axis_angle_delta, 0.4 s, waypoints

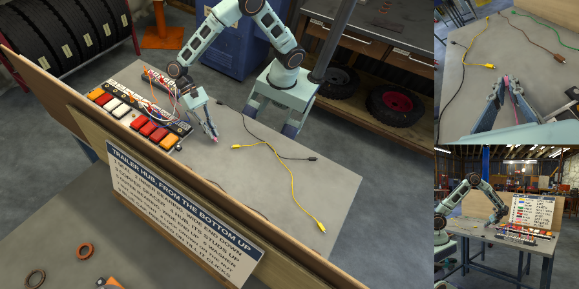R 509 -79 39, 23 75 -62, 96 -28 2, 11. Base. Camera 1034 275 836, -50 -31 -81, -56 83 3

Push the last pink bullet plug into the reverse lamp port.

position: 0.5 -4.7 12.2; rotation: -0.64 -0.45 0.62 26.0; gripper: 0.0
